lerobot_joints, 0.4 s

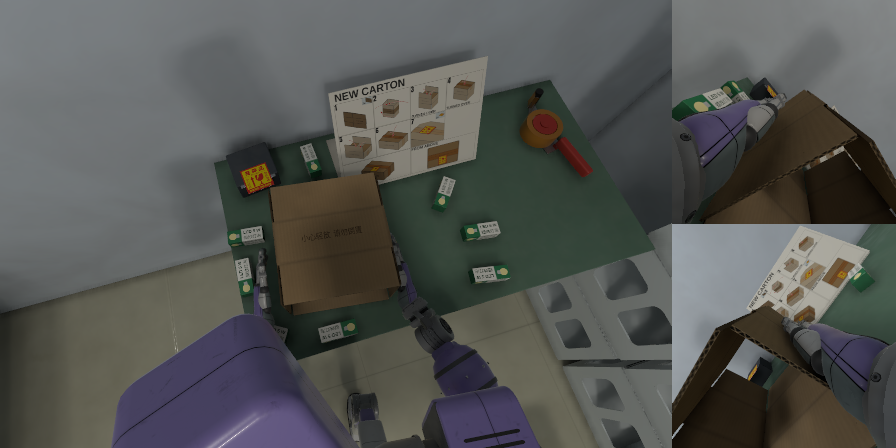R joints 0 31 -12 109 -9 9 123, 430 -141 95, 48 88 -3, 88 -48 -4, 29, tips 55 104 74, 27 143 96, 5 153 102, -17 143 100. L joints 4 19 -21 110 7 2 94, 432 46 96, 47 -88 -3, -88 -47 4, 30, tips 56 -104 74, 27 -145 95, 5 -153 102, -18 -145 97. Torso joints 464. Base. Camera 222 -23 987, 35 -6 -94, -17 -99 0
{"right_j1.pos": 0.2, "right_j2.pos": 30.6, "right_j3.pos": -12.1, "right_j4.pos": 108.8, "right_j5.pos": -9.5, "right_j6.pos": 8.8, "right_j7.pos": 123.0, "right_grip.pos": 31, "right_thumb_x.pos": 55.3, "right_thumb_y.pos": 103.8, "right_thumb_z.pos": 74.4, "right_index_x.pos": 26.8, "right_index_y.pos": 143.4, "right_index_z.pos": 96.3, "right_middle_x.pos": 4.5, "right_middle_y.pos": 153.1, "right_middle_z.pos": 102.4, "right_ring_x.pos": -17.3, "right_ring_y.pos": 143.2, "right_ring_z.pos": 99.9, "left_j1.pos": 4.1, "left_j2.pos": 19.3, "left_j3.pos": -20.6, "left_j4.pos": 109.7, "left_j5.pos": 7.4, "left_j6.pos": 1.5, "left_j7.pos": 94.4, "left_grip.pos": 32, "left_thumb_x.pos": 55.5, "left_thumb_y.pos": -103.9, "left_thumb_z.pos": 74.2, "left_index_x.pos": 27.0, "left_index_y.pos": -145.4, "left_index_z.pos": 94.9, "left_middle_x.pos": 4.6, "left_middle_y.pos": -153.2, "left_middle_z.pos": 101.6, "left_ring_x.pos": -17.5, "left_ring_y.pos": -144.9, "left_ring_z.pos": 97.0, "t1.pos": 464.4, "forward.pos": 0.0, "left.pos": 0.0, "turn_left.pos": 0.0}

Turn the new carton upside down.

{"right_j1.pos": 0.3, "right_j2.pos": 30.5, "right_j3.pos": -12.2, "right_j4.pos": 108.7, "right_j5.pos": -9.3, "right_j6.pos": 8.6, "right_j7.pos": 123.0, "right_grip.pos": 30, "right_thumb_x.pos": 51.2, "right_thumb_y.pos": 105.8, "right_thumb_z.pos": 74.2, "right_index_x.pos": 26.8, "right_index_y.pos": 143.3, "right_index_z.pos": 96.4, "right_middle_x.pos": 4.5, "right_middle_y.pos": 153.2, "right_middle_z.pos": 102.3, "right_ring_x.pos": -17.5, "right_ring_y.pos": 144.6, "right_ring_z.pos": 96.5, "left_j1.pos": 4.1, "left_j2.pos": 19.3, "left_j3.pos": -20.7, "left_j4.pos": 109.5, "left_j5.pos": 7.6, "left_j6.pos": 1.6, "left_j7.pos": 94.4, "left_grip.pos": 31, "left_thumb_x.pos": 55.7, "left_thumb_y.pos": -103.9, "left_thumb_z.pos": 74.2, "left_index_x.pos": 27.0, "left_index_y.pos": -145.1, "left_index_z.pos": 95.6, "left_middle_x.pos": 4.6, "left_middle_y.pos": -153.2, "left_middle_z.pos": 101.5, "left_ring_x.pos": -17.5, "left_ring_y.pos": -144.8, "left_ring_z.pos": 97.1, "t1.pos": 464.5, "forward.pos": 0.2, "left.pos": 0.0, "turn_left.pos": 0.0}
